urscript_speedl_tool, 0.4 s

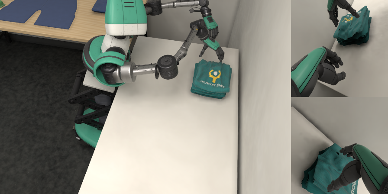R 382 1127 1293, -3 99 -15, 98 -1 -22, 96, tips 15 -12 123, 21 106 124, 4 106 125, -12 107 122, -28 101 104. L 398 1164 1514, 0 99 -16, -42 14 90, 19, tips 15 -30 124, 21 -64 125, 4 -64 125, -13 -65 121, -28 -67 109. Base. Camera 1268, 0 75 66, 100 0 0

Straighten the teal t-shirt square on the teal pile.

speedl(in_tool([-0.116, -0.058, -0.017, 0.00, 0.08, -0.08]), a=5) # right
rq_move(0) # right
set_thumb([0.000, 0.000, 0.000]) # right
set_index([0.000, 0.000, 0.000]) # right
set_middle([0.000, 0.000, 0.000]) # right
set_ring([0.000, 0.000, 0.000]) # right
set_little([0.000, 0.000, 0.000]) # right
speedl(in_tool([0.038, -0.055, -0.031, -0.08, -0.13, -0.51]), a=5) # left
rq_move(203) # left
set_thumb([0.000, 0.000, 0.000]) # left
set_index([0.000, 0.000, 0.000]) # left
set_middle([0.000, 0.000, 0.000]) # left
set_ring([0.000, 0.000, 0.000]) # left
set_little([0.000, 0.000, 0.000]) # left
set_base([0.000, 0.000, 0.000])
